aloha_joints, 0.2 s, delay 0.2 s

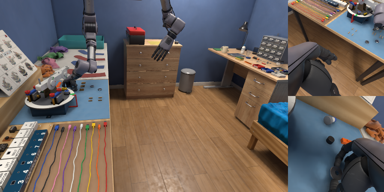R joints -16 2 64 -31 -72 137, 169 -391 -3, 0 -1 -100, -52 -86 1, 14, tips 15 25 108, 23 65 109, 5 44 71, -11 40 63, -27 37 57. L joints -35 26 138 51 -86 0, 180 211 268, -53 -26 -81, -77 55 32, 96, tips 15 12 123, 26 -105 124, 5 -106 125, -16 -106 122, -40 -102 103. Torso joints 772. Base. Camera 1364 -141 568, -86 20 -46, 20 98 5
[-0.603, 0.448, 2.403, 0.895, -1.500, 0.000, 1.00, 0.015, 0.012, 0.123, 0.026, -0.105, 0.124, 0.005, -0.106, 0.125, -0.016, -0.106, 0.122, -0.040, -0.102, 0.103, -0.272, 0.033, 1.118, -0.544, -1.264, 2.397, 0.15, 0.015, 0.025, 0.108, 0.023, 0.065, 0.109, 0.005, 0.044, 0.071, -0.011, 0.040, 0.063, -0.027, 0.037, 0.057, 0.772, 0.000, 0.000, 0.000]

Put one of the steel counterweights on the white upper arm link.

[-0.603, 0.449, 2.404, 0.895, -1.499, 0.001, 1.00, 0.015, 0.012, 0.123, 0.026, -0.105, 0.124, 0.005, -0.106, 0.125, -0.016, -0.106, 0.122, -0.040, -0.102, 0.103, -0.281, 0.033, 1.138, -0.541, -1.278, 2.388, 0.11, 0.016, 0.027, 0.108, 0.022, 0.063, 0.109, 0.005, 0.044, 0.067, -0.011, 0.041, 0.059, -0.027, 0.038, 0.054, 0.771, 0.000, 0.000, 0.000]
